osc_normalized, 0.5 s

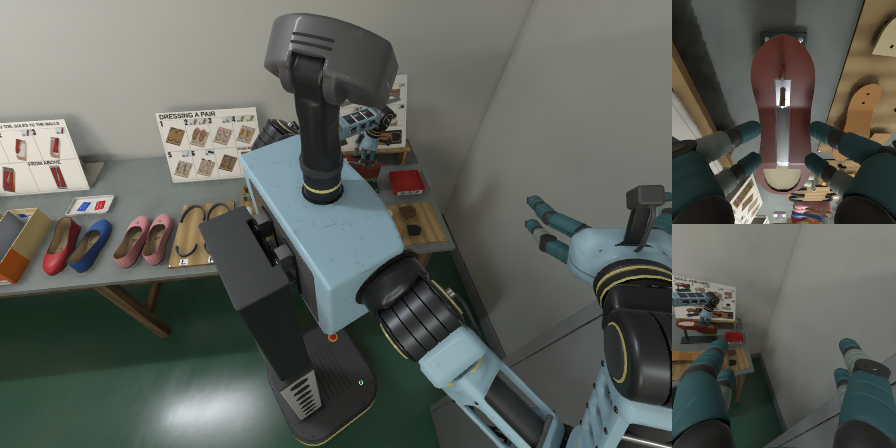R 298 -276 677, 80 53 -29, 60 -72 34, 112, tips 19 -66 131, 19 66 131, -19 66 131, -19 -66 131. L 494 465 155, -26 13 -96, -43 -90 0, 42, tips 19 30 116, 19 -29 116, -19 -31 117, -19 29 116. Base. Camera -118 -312 975, 33 53 -78, 84 -54 0

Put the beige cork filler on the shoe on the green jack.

[-0.004, 0.004, 0.001, 0.000, 0.000, 0.000, -1.00, 0.000, 0.000, 0.000, 0.000, 0.000, 0.000, 0.000, 0.000, 0.000, 0.000, 0.000, 0.000, -0.281, -0.315, 0.112, -0.211, -0.448, 0.013, -0.32, 0.000, 0.025, 0.043, 0.000, -0.020, 0.036, 0.000, -0.023, 0.031, 0.000, 0.020, 0.036, 0.000, 0.000, 0.000]
